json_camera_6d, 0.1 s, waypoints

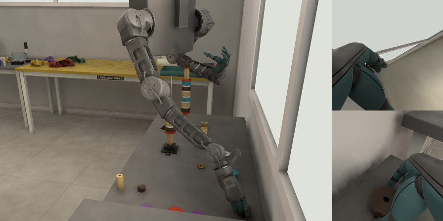R 278 355 1006, 38 86 35, 9 34 -94, 44, tips 15 6 125, 15 88 125, 6 44 74, -10 40 66. L 248 -301 1428, -67 -46 -58, -67 4 74, 96, tips 15 12 123, 21 -106 124, 4 -106 125, -13 -107 122. Base. Camera 695, 1 -94 -34
{"right": {"position": [0.278, 0.355, 1.006], "rotation": [0.919, -0.390, -0.050, 0.093, 0.338, -0.936], "gripper": 0.044, "thumb": [0.015, 0.006, 0.125], "index": [0.015, 0.088, 0.125], "middle": [0.006, 0.044, 0.074], "ring": [-0.010, 0.040, 0.066]}, "left": {"position": [0.248, -0.301, 1.428], "rotation": [0.323, -0.885, 0.335, -0.670, 0.036, 0.741], "gripper": 0.096, "thumb": [0.015, 0.012, 0.123], "index": [0.021, -0.106, 0.124], "middle": [0.004, -0.106, 0.125], "ring": [-0.013, -0.107, 0.122]}, "base": [0.000, 0.000, 0.000]}

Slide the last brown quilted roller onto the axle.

{"right": {"position": [0.279, 0.355, 1.006], "rotation": [0.918, -0.394, -0.044, 0.098, 0.335, -0.937], "gripper": 0.040, "thumb": [0.015, 0.011, 0.125], "index": [0.015, 0.082, 0.125], "middle": [0.007, 0.044, 0.073], "ring": [-0.010, 0.040, 0.065]}, "left": {"position": [0.248, -0.301, 1.428], "rotation": [0.323, -0.885, 0.336, -0.670, 0.037, 0.741], "gripper": 0.096, "thumb": [0.015, 0.012, 0.123], "index": [0.021, -0.106, 0.124], "middle": [0.004, -0.106, 0.125], "ring": [-0.013, -0.107, 0.122]}, "base": [0.000, 0.000, 0.001]}
